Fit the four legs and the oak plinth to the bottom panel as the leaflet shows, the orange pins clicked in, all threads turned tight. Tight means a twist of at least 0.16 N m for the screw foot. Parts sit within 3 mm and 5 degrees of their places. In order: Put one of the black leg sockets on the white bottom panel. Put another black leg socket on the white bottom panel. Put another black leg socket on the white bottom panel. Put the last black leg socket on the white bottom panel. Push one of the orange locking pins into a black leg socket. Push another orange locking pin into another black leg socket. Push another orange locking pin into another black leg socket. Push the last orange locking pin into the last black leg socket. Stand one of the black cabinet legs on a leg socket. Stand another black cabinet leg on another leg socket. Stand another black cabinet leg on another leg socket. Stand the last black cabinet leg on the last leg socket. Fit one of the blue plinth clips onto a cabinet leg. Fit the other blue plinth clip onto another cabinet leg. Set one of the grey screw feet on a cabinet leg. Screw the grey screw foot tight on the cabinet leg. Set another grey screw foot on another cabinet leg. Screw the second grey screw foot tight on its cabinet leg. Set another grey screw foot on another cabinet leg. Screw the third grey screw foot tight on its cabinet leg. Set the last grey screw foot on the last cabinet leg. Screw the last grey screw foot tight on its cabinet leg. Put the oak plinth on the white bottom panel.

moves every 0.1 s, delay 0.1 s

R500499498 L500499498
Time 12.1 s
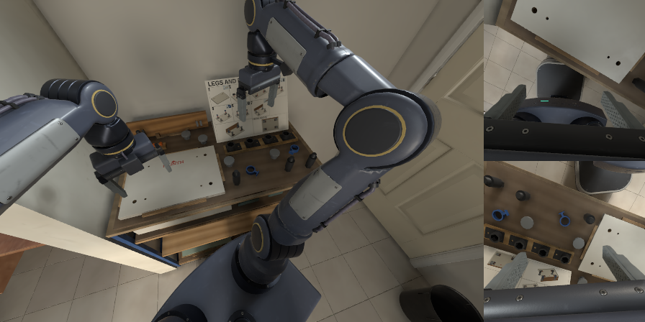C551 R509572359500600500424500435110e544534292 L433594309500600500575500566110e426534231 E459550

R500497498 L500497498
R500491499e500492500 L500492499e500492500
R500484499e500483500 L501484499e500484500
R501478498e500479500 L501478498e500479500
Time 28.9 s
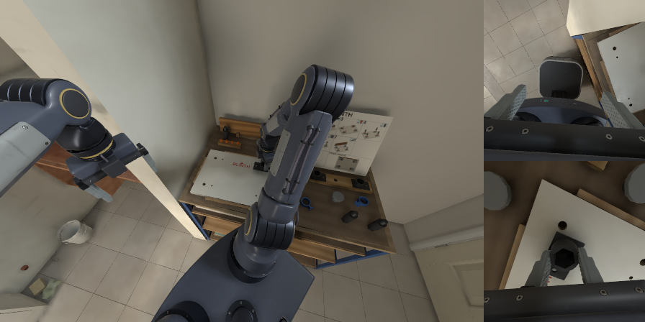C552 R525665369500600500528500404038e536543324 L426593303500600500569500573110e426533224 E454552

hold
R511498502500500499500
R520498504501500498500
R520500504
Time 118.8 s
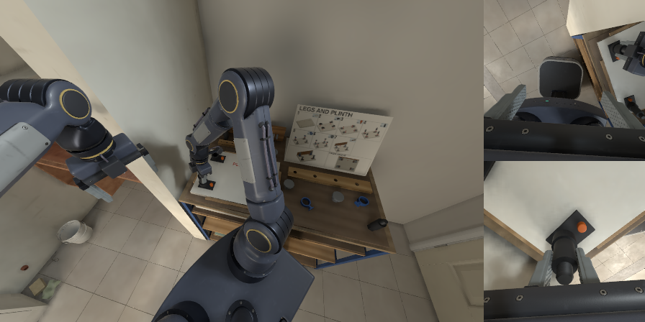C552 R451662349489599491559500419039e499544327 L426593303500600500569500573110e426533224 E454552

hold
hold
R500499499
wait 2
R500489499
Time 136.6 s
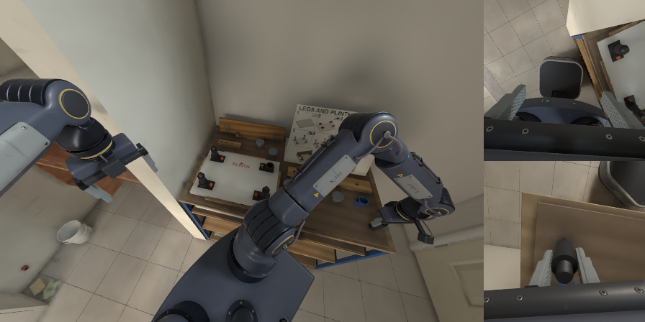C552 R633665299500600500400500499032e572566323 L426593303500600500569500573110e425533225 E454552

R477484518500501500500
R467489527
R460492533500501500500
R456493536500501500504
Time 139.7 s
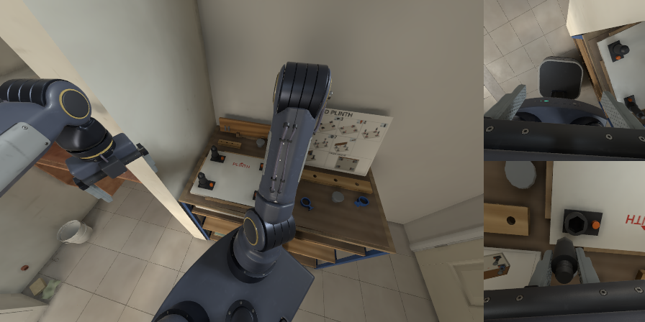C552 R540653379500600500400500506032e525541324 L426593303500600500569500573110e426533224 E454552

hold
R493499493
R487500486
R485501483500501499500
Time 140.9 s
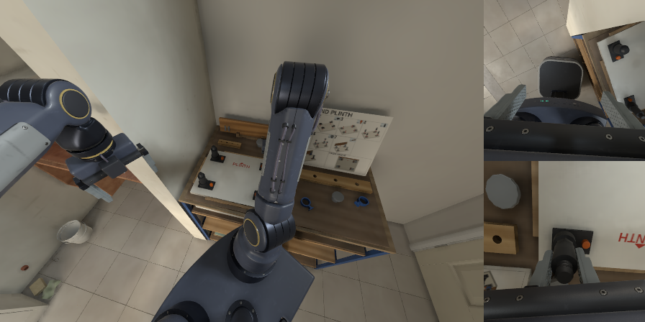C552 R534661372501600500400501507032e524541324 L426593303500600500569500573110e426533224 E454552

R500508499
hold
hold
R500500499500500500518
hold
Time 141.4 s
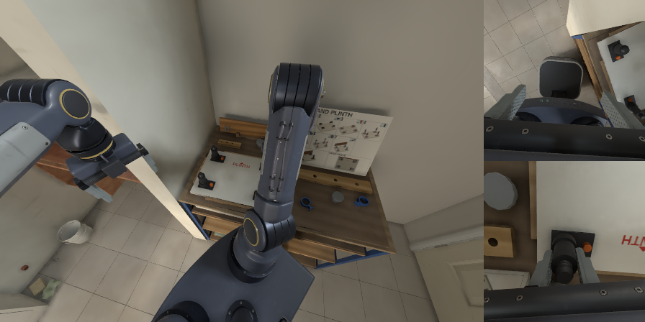C552 R534663372501600500400501507032e523542326 L426593303500600500569500573110e426533225 E454552

hold
hold
hold
hold
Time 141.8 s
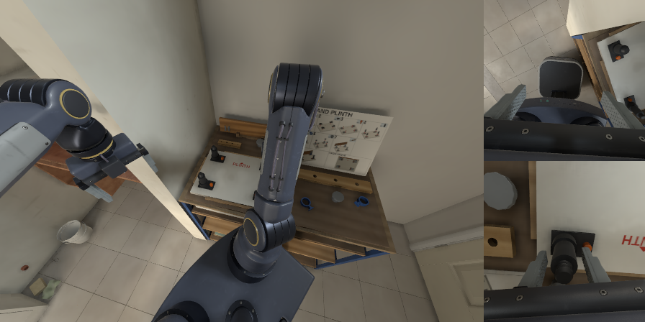C552 R534663372501600500400501507050e523542326 L426593303500600500569500573110e426533224 E454552

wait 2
R500488499
R500475499
R500467498
R502466496500500500510
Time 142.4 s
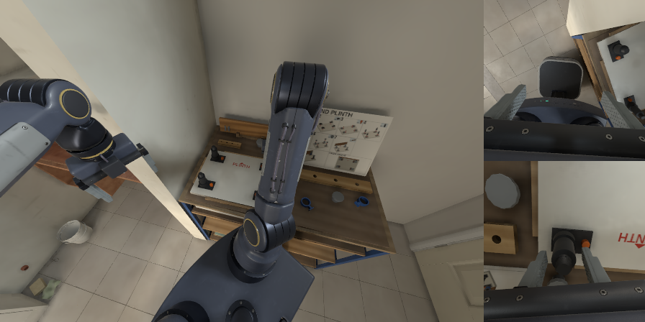C552 R534658372501600500400501507050e524540322 L426593303500600500569500573110e426533224 E454552

R509472490
R518482482
R529500471
R536516464
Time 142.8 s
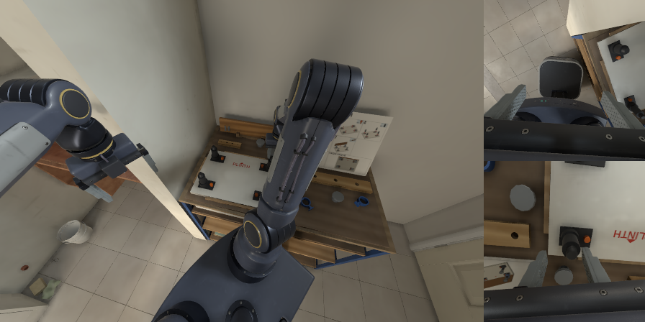C552 R538647368501600500400501507055e531535310 L426593303500600500569500573110e426533225 E454552

R540523461500501500500
R542523460
R541521458
R540518456500502499500
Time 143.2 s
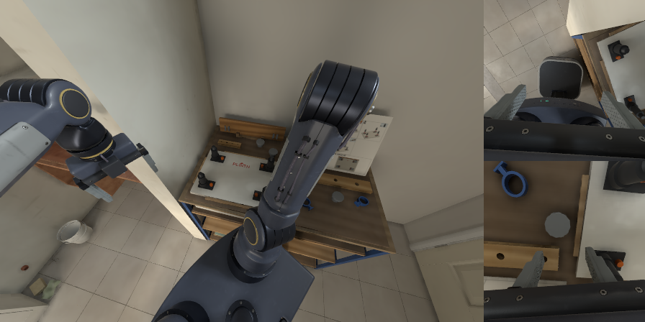C552 R557657350500600500400500508060e533536309 L426593303500600500569500573110e426533225 E454552

R533504454500507499500
R524490453500512500500
R514483462500513500500
R506482474500510500500
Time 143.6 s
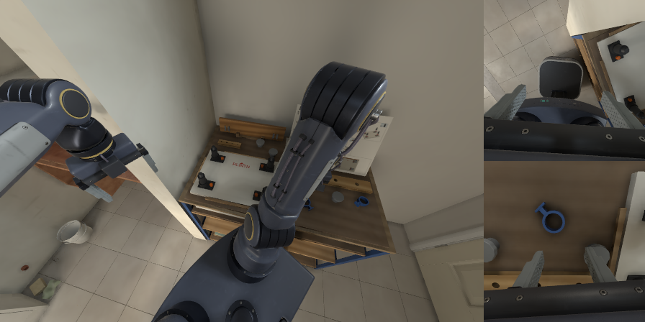C552 R569658333500600501402500518060e535534303 L426593303500600500569500573110e426533224 E454552

R502489487499506500500
hold
hold
hold
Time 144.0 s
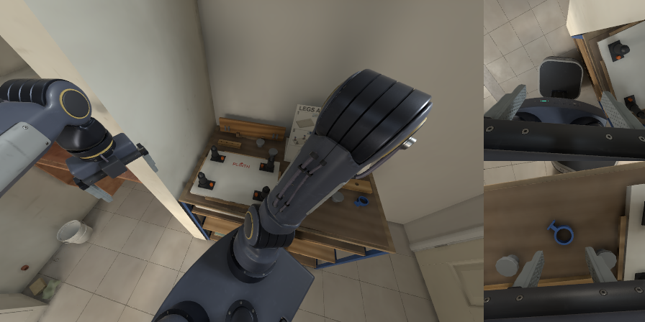C552 R570653327500600500404500528060e537533293 L426593303500600500569500573110e426533225 E454552

R500499499
hold
R500505499
R499517499
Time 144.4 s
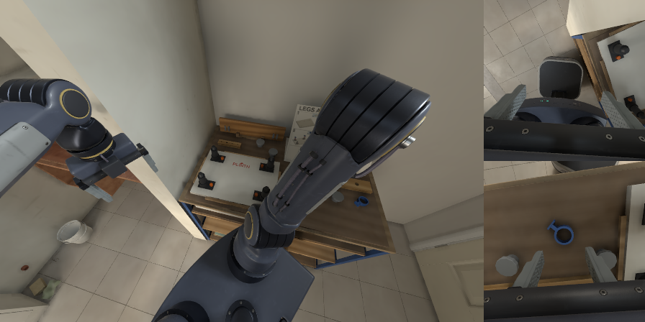C552 R570653327500600500404500528060e537533293 L426593303500600500569500573110e426533225 E454552

R499527499
R501531499
R502533498
R501530497
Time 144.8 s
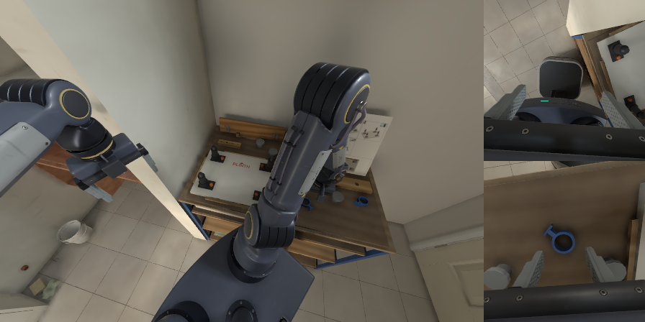C552 R570666327500600499404500528060e534537313 L426593303500600500569500573110e426533225 E454552

R500525497501500500500
R500520498
R500515499
R500508499
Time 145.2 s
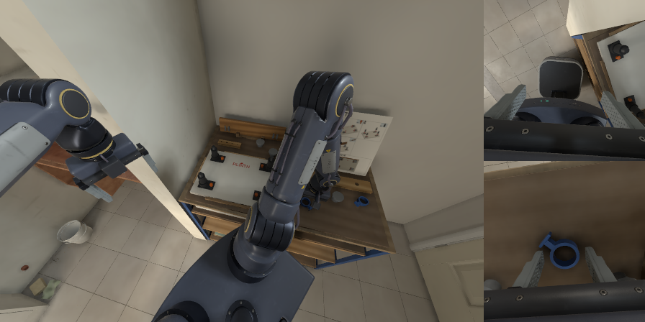C552 R570676326500600500404500528060e538545327 L426593303500600500569500573110e426533225 E454552

hold
hold
R500499499500500500477
hold
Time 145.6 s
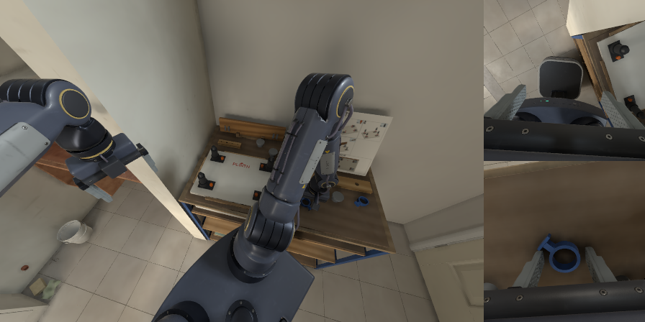C552 R571678326500600500404500528060e540547328 L426593303500600500569500573110e426533225 E454552

hold
hold
hold
hold
R499499499501500500493
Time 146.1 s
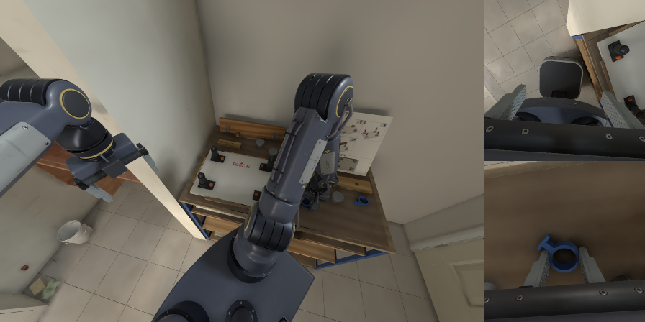C552 R571678326500600500404500528041e540547328 L426593303500600500569500573110e426533225 E454552

R499499499501500500504
hold
hold
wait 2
R500488499
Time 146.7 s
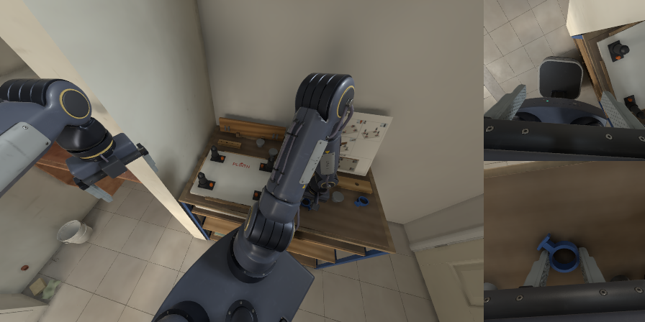C552 R570678326500600501404500528041e540547328 L426593303500600500569500573110e426533225 E454552

R498477500500499500500
R485476506500492500500
R472482513500483500500
R460485520499476500500e491484468
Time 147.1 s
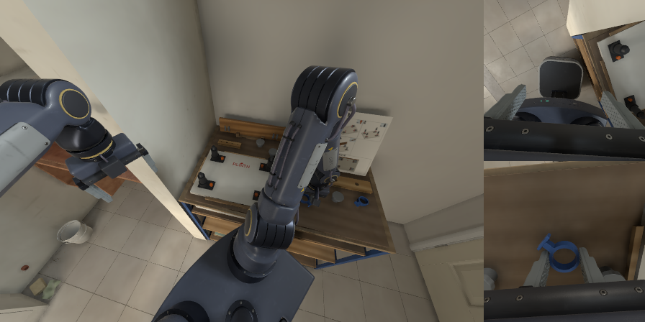C552 R566670329500600501402500519041e535541321 L426593303500600500569500573110e426533225 E454552

R452485525500471500500
R448485527500468500500
R448486526500469500500
R447486527500468500500
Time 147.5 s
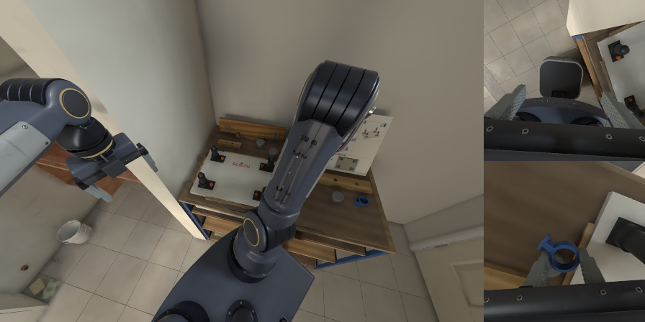C552 R545663340500600500403500475041e533535308 L426593303500600500569500573110e426533225 E454552

R448486526500469501500
R448485526500469501500
R447485526500468501500
R448486526500469501500
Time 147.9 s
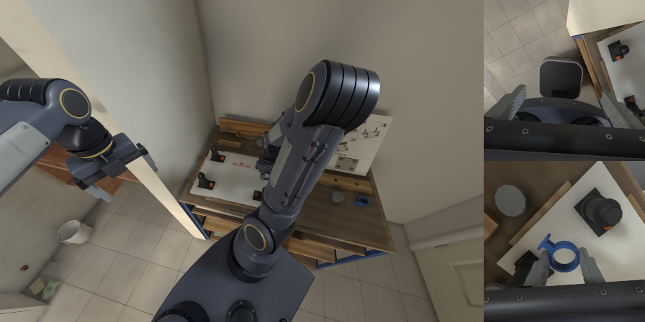C552 R523657352501600500425500434041e532535307 L426593303500600500569500573110e426533225 E454552

R448486526501469500500
R449486526501469500500
R449486526500468501500
R447486526500468501500
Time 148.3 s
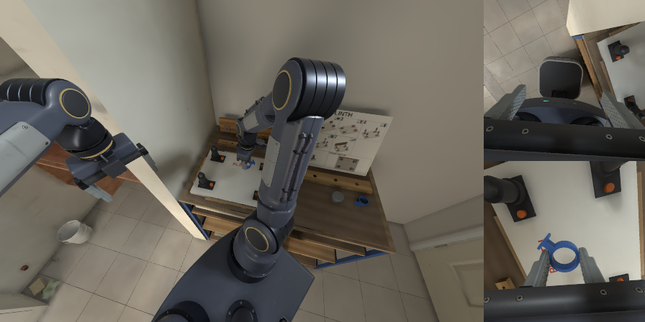C552 R500651364500600500465500406041e524536314 L426593303500600500569500573110e426533225 E454552

R449487526500469500500
R448486526500469500500
R449486526500470501500
R451486525501470501500
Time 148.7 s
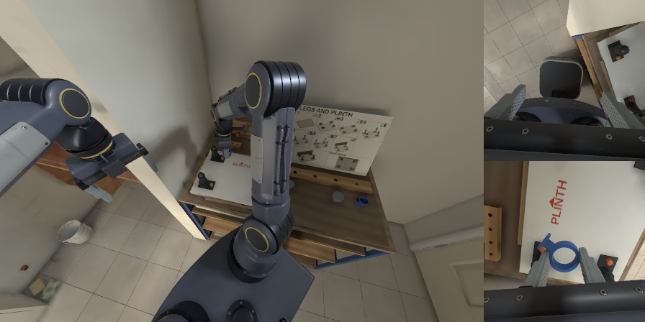C552 R477646376501600499512499401041e512539322 L426593303500600500569500573110e426533224 E454552

R453487524501471501500
R462489518500477500500
R475493512500485500500
R487496506501492501500
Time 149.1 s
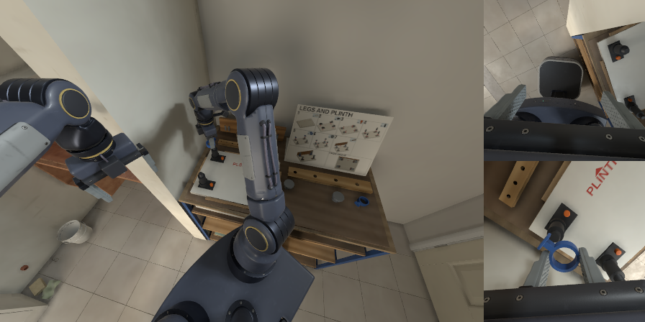C552 R459641385500600499549499413041e502545330 L426593303500600500569500573110e426533224 E454552

hold
hold
R501499499
R501500500500500499500
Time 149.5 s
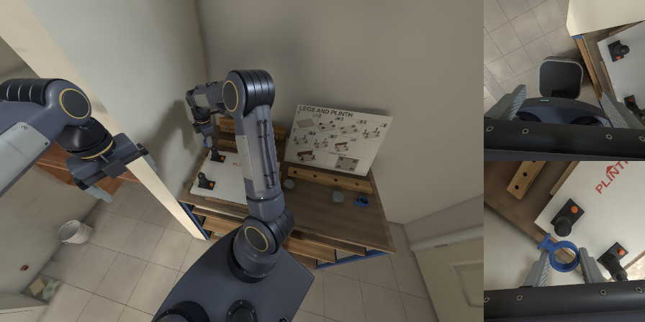C552 R457640386499600500552500415041e501547331 L426593303500600500569500573110e426533224 E454552

R506506503502498496500
R511513505504497494500
R510517505505498492500
R508518504506498491500
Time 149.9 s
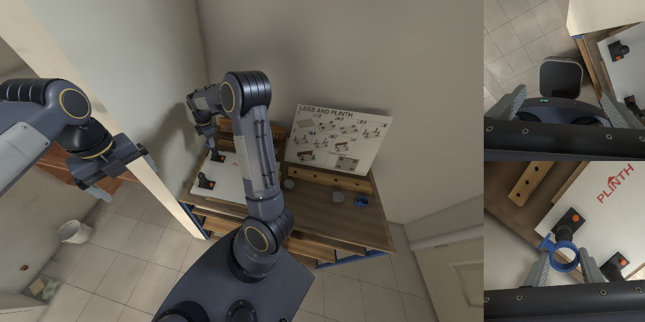C552 R460645388506600504555500416041e499547332 L426593303500600500569500573110e426533224 E454552

R504517502505499492500
R501516499505500494500
R501512498503500496500
R501508499
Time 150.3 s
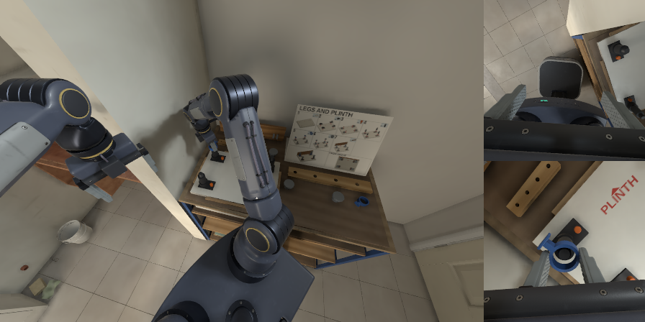C552 R461652389517598511556500417041e493550333 L426593303500600500569500573110e426533224 E454552

R502504500
R502502500500500501500
R502502500497500505500
R501504500494500509500
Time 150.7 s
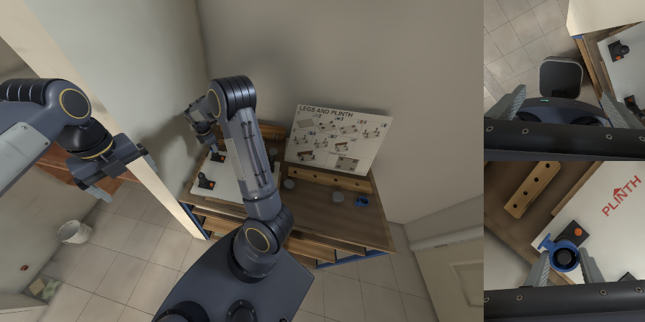C552 R462655390516598510556500417041e492551333 L426593303500600500569500573110e426533224 E454552

R500505499493500511500
R500503498493500511500
R500500499495500507500
R500499499
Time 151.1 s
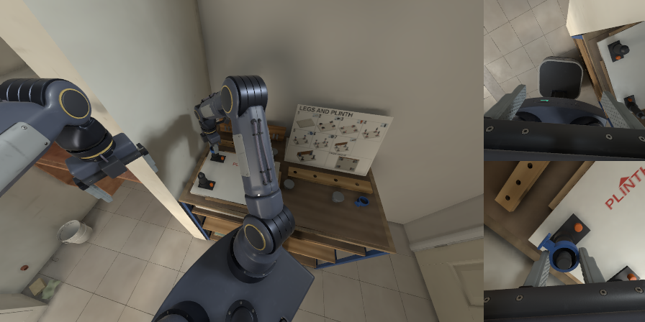C552 R462657390501600500556499417041e498552337 L426593303500600500569500573110e426533224 E454552

hold
hold
R500507499
R500514499
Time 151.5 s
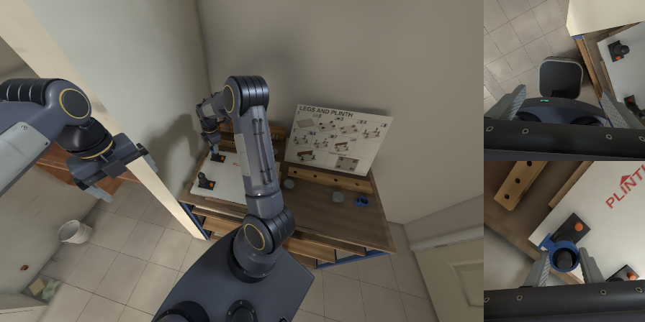C552 R462657390500600499556499417041e499553338 L426593303500600500569500573110e426533224 E454552

R501517499
R501516499
R500513499501500501500
R500509498
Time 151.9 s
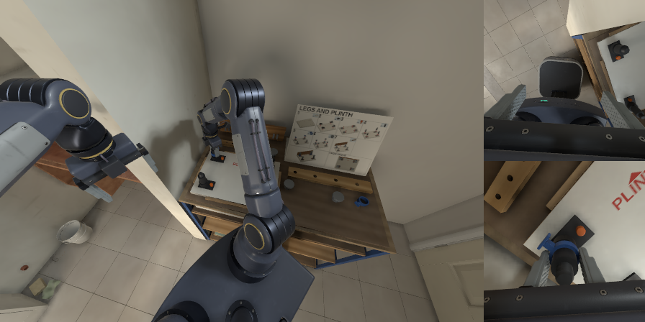C552 R462664390500600499556499417041e498556341 L426593303500600500569500573110e426533224 E454552

R500504498
hold
hold
R500501499499500500518
hold
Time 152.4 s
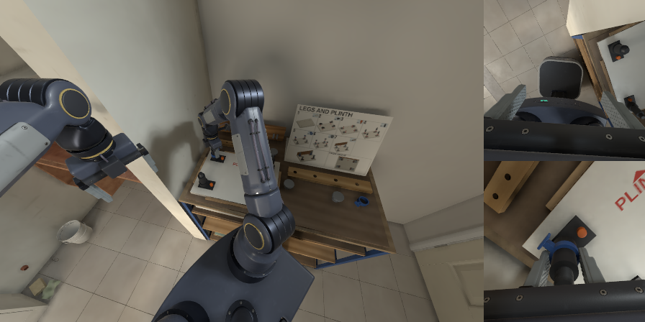C552 R462666390500600500556500417041e497556342 L426593303500600500569500573110e426533224 E454552

R501501499500500500500
hold
hold
hold
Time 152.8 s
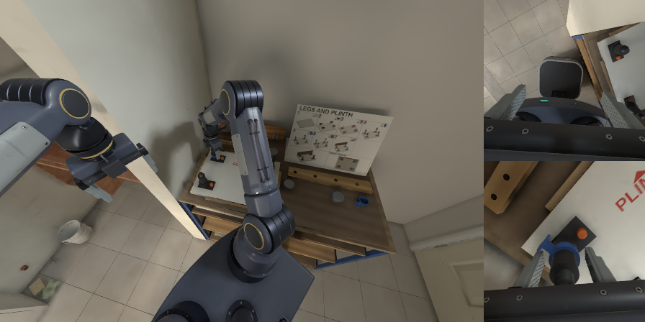C552 R462667390500600499556499417059e497557342 L426593303500600500569500573110e426533224 E454552

hold
R500488498
R500477498
R500469498e503488489
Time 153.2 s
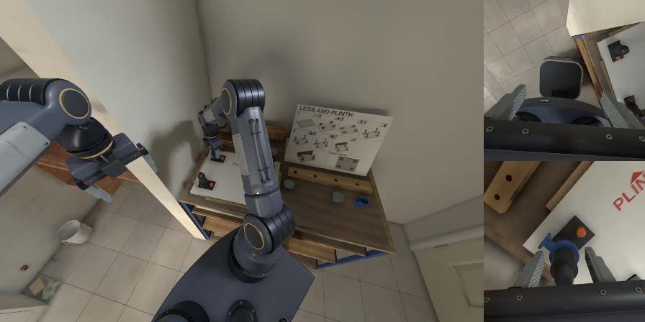C552 R462663390500600499556500417059e498556341 L426593303500600500569500573110e426533224 E454552

R501466499500501500500
R505470497500506500500
R514476495500514500500
R532486490500529500500
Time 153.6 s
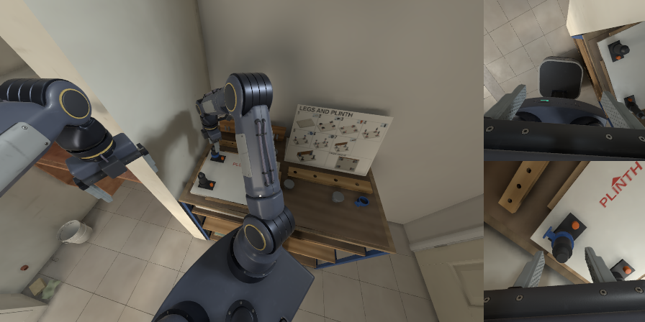C552 R464650389500600500550500413059e501550336 L426593303500600500569500573110e426533224 E454552

R547494486500544500500
R555498484500552500500
R557498483500554500500
R556498483500554499500
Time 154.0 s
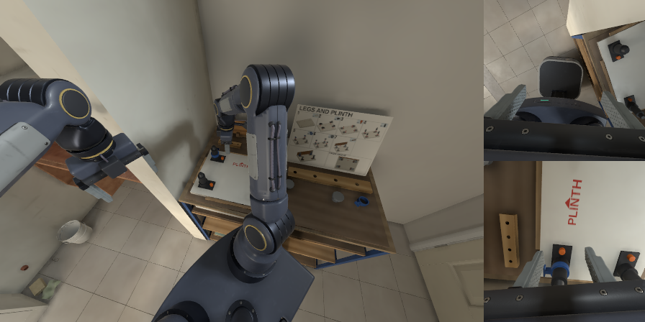C552 R484648384499600500485500401059e510543328 L426593303500600500569500573110e426533224 E454552

R556498483500554499500
R557498483500554500500
R557498483500554500500
R558498483500555500500
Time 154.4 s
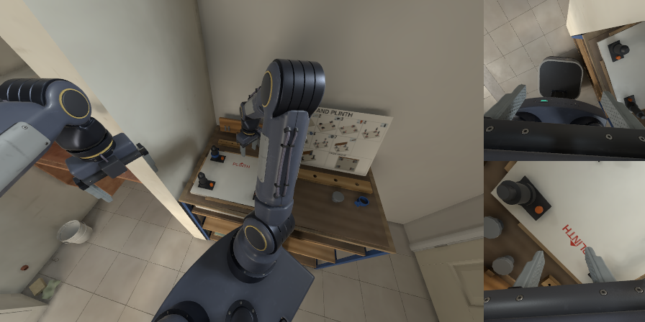C552 R509647377500600501417500444059e519538319 L426593303500600500569500573110e426533224 E454552

R555498483500553500500
R555498483499553500500
R557498483499554500500
R557498483500554499500
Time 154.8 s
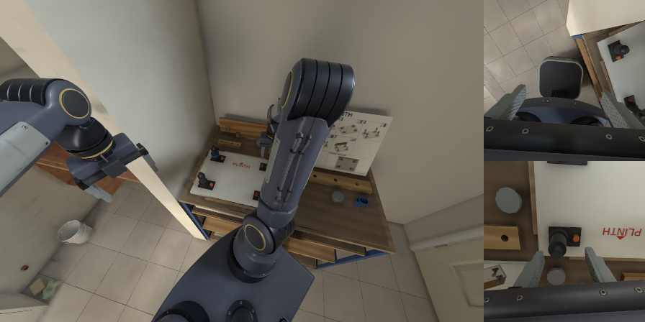C552 R533647370500600500403500523059e527536313 L426593303500600500569500573110e426533225 E454552

R556498483500553499500
R557498482500554500500e499501504
R555499482500553500500
R555500482500553499500
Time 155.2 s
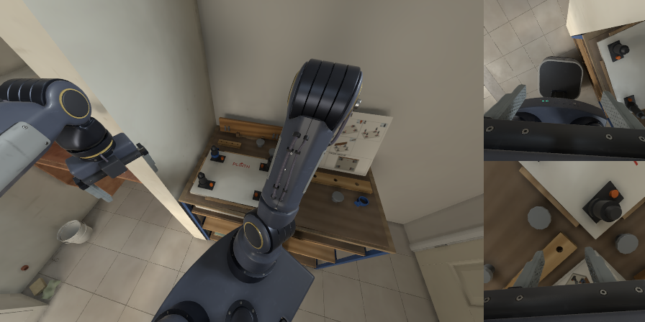C552 R558647363500600500450500587059e530536311 L426593303500600500569500573110e426533225 E454552

R557500480500550499500
R555501479500534500500
R555502476500519500500
R555503475
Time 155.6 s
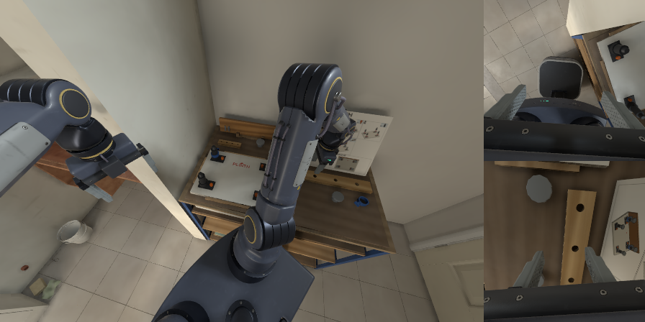C552 R583647354500600499511501599059e528540321 L426593303500600500569500573110e426533225 E454552

R552503474
R552504473500500499500
R552505472
R552505472
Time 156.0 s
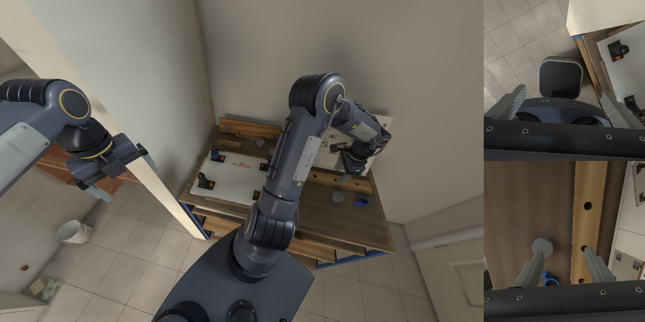C552 R606649344500600499514501599059e538549331 L426593303500600500569500573110e426533224 E454552

R552505472
R551505472
R547504474
R538503479
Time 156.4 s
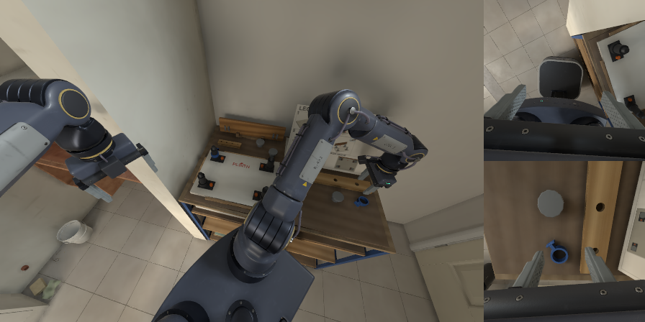C552 R628652332500600499514501599059e554560335 L426593303500600500569500573110e426533224 E454552

R525502486
R513501492
hold
hold
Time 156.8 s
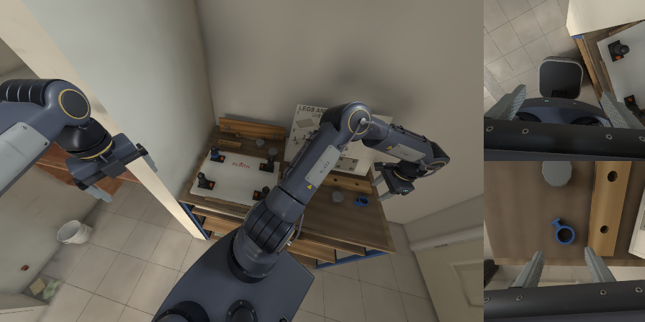C552 R638653327500600500514500599059e564568334 L426593303500600500569500573110e425533224 E454552

hold
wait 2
R499499500
hold
hold
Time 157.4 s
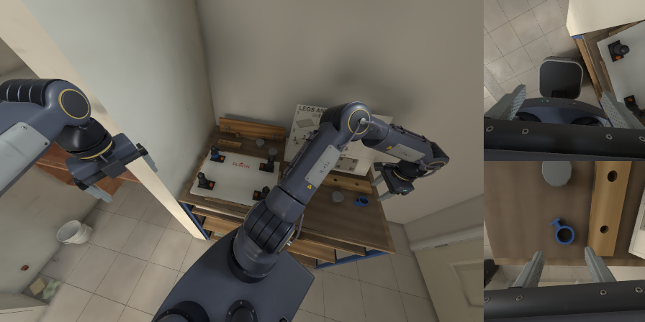C552 R637653327501600499514500599059e564568334 L426593303500600500569500573110e425533224 E454552

R500499499
hold
R500500499501498500500
R500504499501490500500
R499510499500479500500
R499516499500467500500
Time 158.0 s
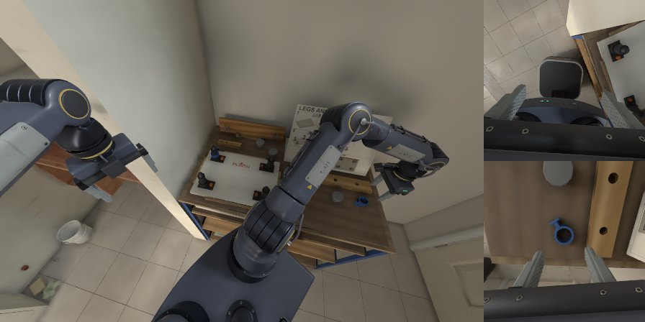C552 R638654328501600500507500600059e564568334 L426593303500600500569500573110e425533224 E454552

R500521499500456500500e507507499
R500523499500451500500
R499524500500450500500
R500521499500453500500
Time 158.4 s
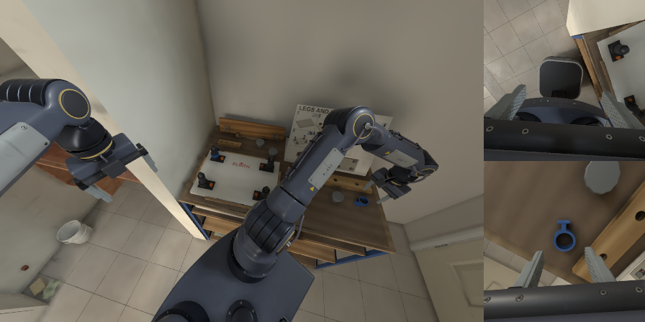C552 R637662328500600500449500586059e567570333 L426593303500600500569500573110e425533224 E454552

R500518499500459500500
R500517499500472500500
R499517499501487500500
R499516499501496500500
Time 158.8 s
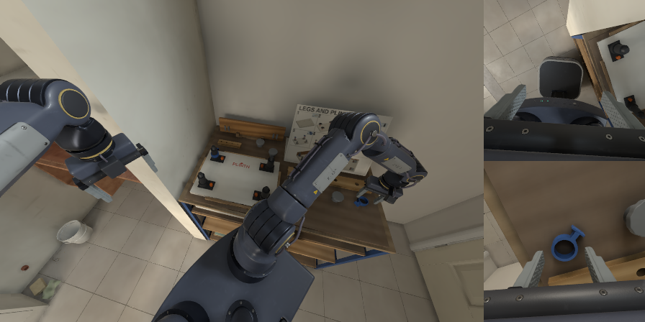C552 R637671328499600500410500543059e571572331 L426593303500600500569500573110e425533224 E454552

R500514499500499499478
R500508499
R499502499
R499499499
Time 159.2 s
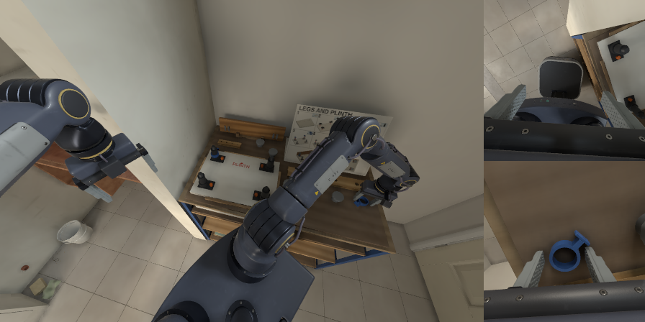C552 R637678328500600500408500539059e572575331 L426593303500600500569500573110e425533224 E454552

hold
R500499499500500500493
hold
hold
hold
